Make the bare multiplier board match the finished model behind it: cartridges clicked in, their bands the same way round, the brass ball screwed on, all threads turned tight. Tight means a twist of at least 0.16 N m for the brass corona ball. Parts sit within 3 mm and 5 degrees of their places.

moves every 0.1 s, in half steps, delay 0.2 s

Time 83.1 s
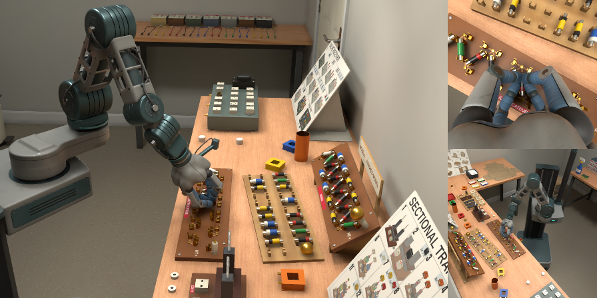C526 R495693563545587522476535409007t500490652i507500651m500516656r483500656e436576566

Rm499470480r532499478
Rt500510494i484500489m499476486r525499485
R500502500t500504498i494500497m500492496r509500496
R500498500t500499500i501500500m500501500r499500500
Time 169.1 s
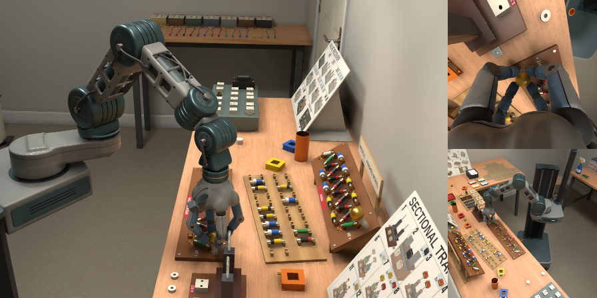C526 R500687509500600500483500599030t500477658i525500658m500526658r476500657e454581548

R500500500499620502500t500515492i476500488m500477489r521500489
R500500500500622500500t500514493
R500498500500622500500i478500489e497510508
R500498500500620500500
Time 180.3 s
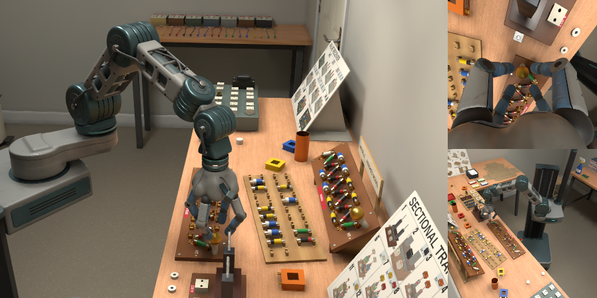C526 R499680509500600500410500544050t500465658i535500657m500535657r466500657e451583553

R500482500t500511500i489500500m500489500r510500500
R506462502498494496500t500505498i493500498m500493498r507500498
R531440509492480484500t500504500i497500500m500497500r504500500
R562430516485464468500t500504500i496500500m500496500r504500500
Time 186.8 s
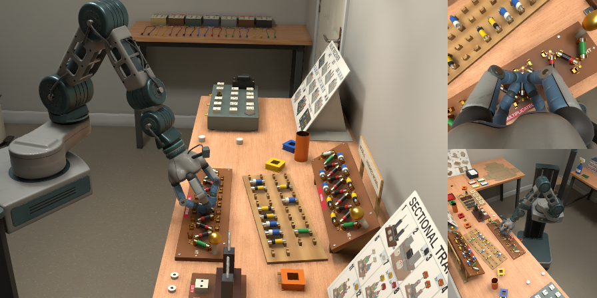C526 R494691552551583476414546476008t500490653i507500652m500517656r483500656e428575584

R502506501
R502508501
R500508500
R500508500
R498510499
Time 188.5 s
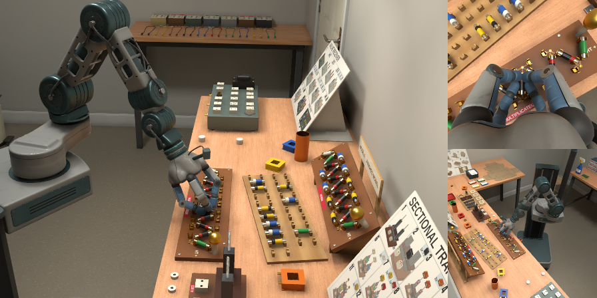C526 R494692552549583474413543475015t500486653i511500652m500520657r478500657e428576585

R501500498499500502500t500494503i508500504m500502501r498500501
R500500500t500497504i504500505m500497501r503500501
Rt500505503i497500504m500491501r509500501
Rt500508502i493500503m500490501r510500501
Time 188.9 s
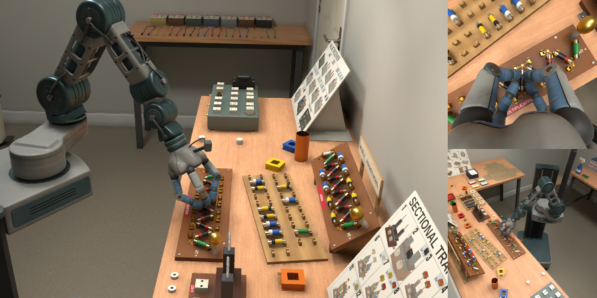C526 R493689553546584471412539472021t500482654i516500653m500522656r477500656e425574589

Rt500502499i498500499m500497498r504500498
Rt500510495i485500492m500484492r516500492
Rt500504498i494500497m500495497r506500497
Rt500512495i483500491m500483492r517500492
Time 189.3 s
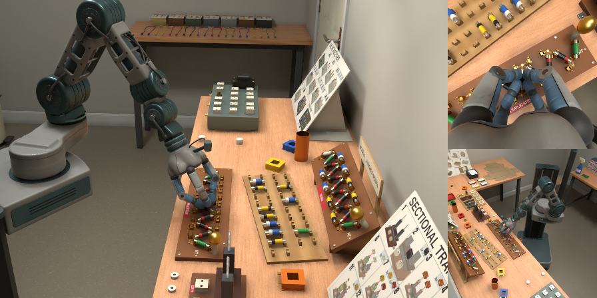C526 R493689553546584471412538472009t500486657i513500657m500514657r485500657e425574589

Rt500506498i491500496m500491497r508500497
Rt500501500i498500500m500499500r501500500
hold
Rt500499501i501500501m500501501r498500501
Rt500501499i498500499m500498499r502500499
Rt500502499m500497499
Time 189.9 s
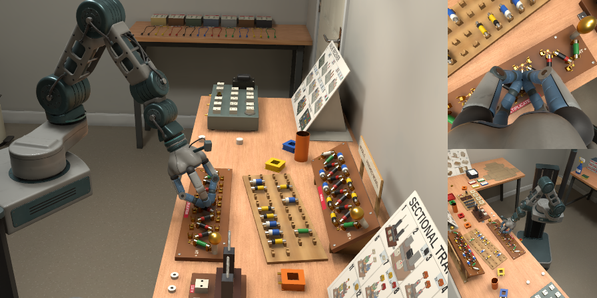C526 R493689553546584471412538472006t500487657i512500657m500513657r488500656e425574589

Rt500501500i499500500m500499500r501500500
Rt500502499i496500498m500497499r502500499
hold
Rt500503499i496500498r503500499
R500506500
R500510500
R501514498
R501520498
R501524498
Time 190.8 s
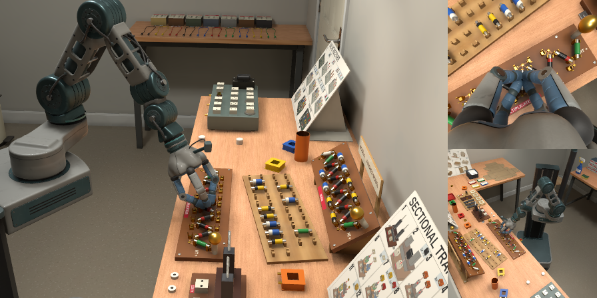C526 R493689553546584471412539472005t500488657i511500657m500512657r489500656e426575588

R502526497m500497499
Rm500497499
hold
hold
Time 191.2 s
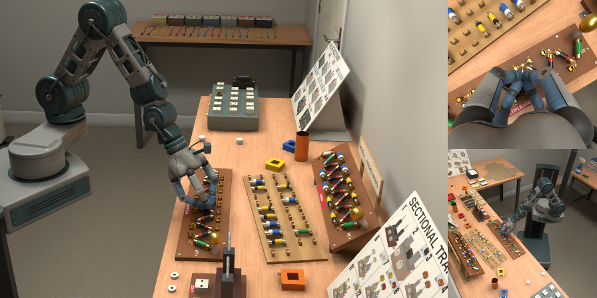C526 R493690553547583471413539472005t500488657i511500657m500512656r488500656e427576588

R502530497
R504532498
hold
hold
R504536498
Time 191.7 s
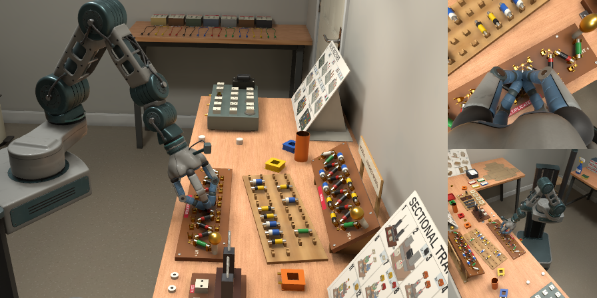C526 R493691553547583471413539472005t500488657i511500657m500512656r488500656e428576588

R504538498
R504540498
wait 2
R505512497
R508492493
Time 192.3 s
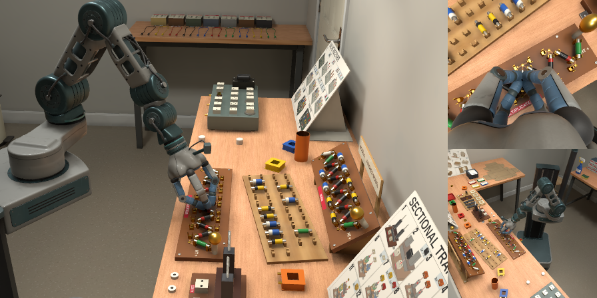C526 R493691553547583471413539472005t500488657i511500657m500512656r488500655e428576588

R513488490505500509500t500499499i500500499m500501500r499500500
R512490491510500516500t500492500i507500500m500507500r493500500
R508496496509500515500t500489500i512500501m500511501r489500501
R504500501503500505500t500490501i511500501m500510501r489500501
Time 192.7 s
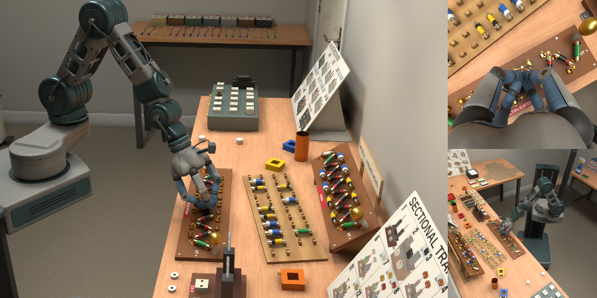C526 R495689552542587473410535473007t500487657i512500657m500513657r488500656e427575588

Rr493500501
hold
hold
Ri501500500
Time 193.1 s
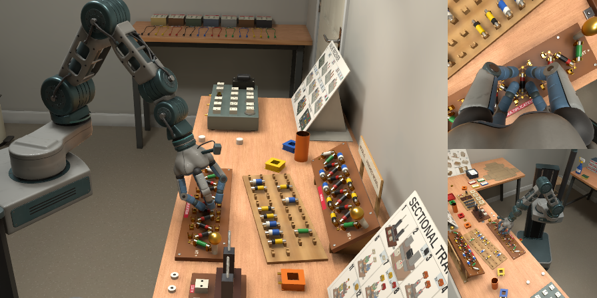C526 R495689552538589476409532474028t500477658i523500657m500523657r477500657e429575587

R500498500t500497500i503500500m500503500r497500500
R500486500i503500500
R502470497502498501500
R524452489506488502500
R555440479510474500500
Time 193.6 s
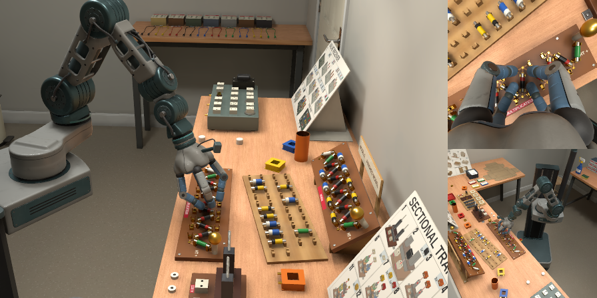C526 R495687552538589476409532474033t500474658i526500658m500526657r474500657e428574587

R593450469510460500500
R621472460506450502500
R634498456497444500500
R630516458491446498500
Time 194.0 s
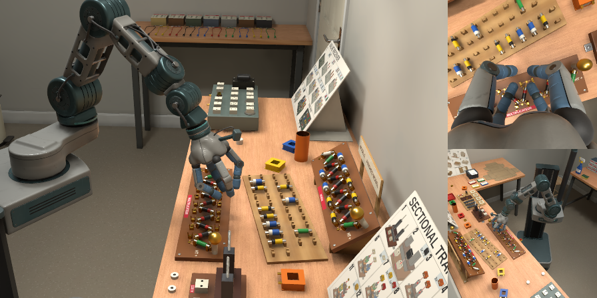C526 R510676547541591490416533456034t500474658i526500658m500526657r474500657e430573582

R606540466494454495500
R578560475498464493500
R542558485501478493500
R517540495499488494500
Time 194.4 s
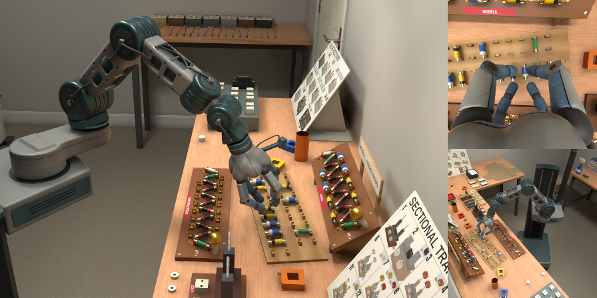C526 R534681539543590501437531428034t500473658i526500658m500526657r474500657e450583568

R504520501
hold
hold
hold
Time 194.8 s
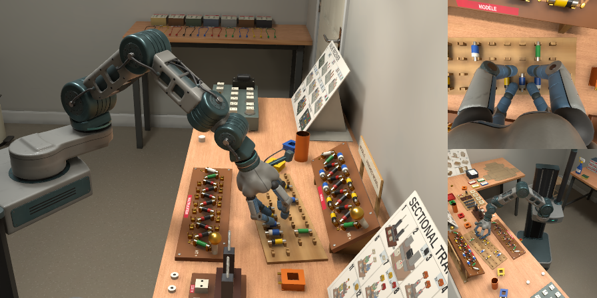C526 R538689538545589505444532423034t500473658i526500658m500526657r474500657e456589561

R502514501
R504528501
R503532500
R500526500
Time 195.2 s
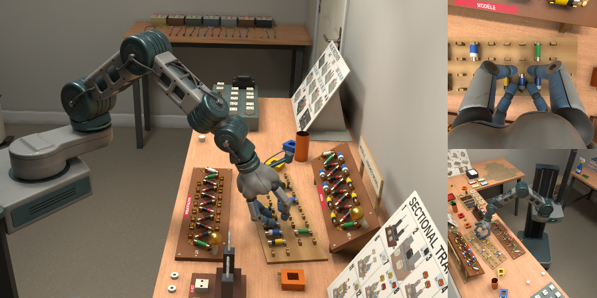C526 R538691538545589505444532423034t500473658i526500658m500526657r474500657e457590561

R499514502
hold
Rm500502501
Rt500505500i495500500m500497501r503500501
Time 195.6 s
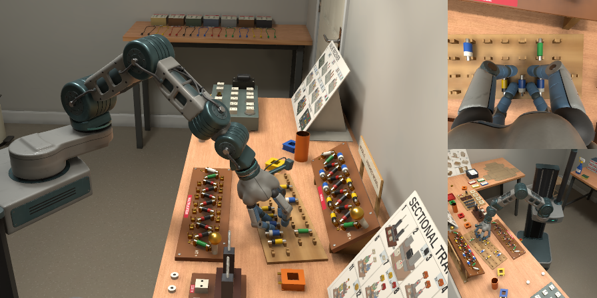C526 R539694538545589505444532423033t500473658i526500658m500525657r475500657e459592560

hold
R500504500500498500500t500506500i495500500m500496501r504500501
Rt500506500i495500500m500501500r499500500
Rt500502499i496500499m500496499r503500499
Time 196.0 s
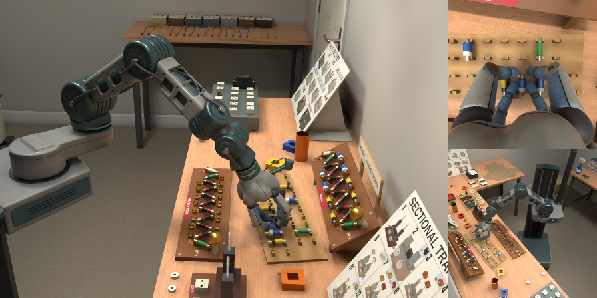C526 R539694538545589505444532423026t500478658i523500658m500523657r477500657e459592560

Rt500508495i486500493m500485493r515500493
Rt500515490i475500485m500473485r527500485
Rt500520487i470500478m500466477r534500477
Rt500514491i478500484
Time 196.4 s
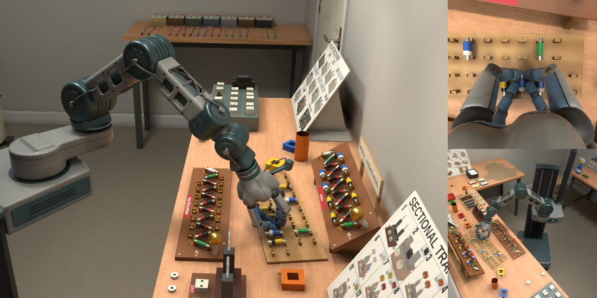C526 R539695538545589505445532423017t500485655i514500654m500520657r479500657e459592560

Rt500512493m500468478r533500478
R500496500m500468479
R500486500
R500474500
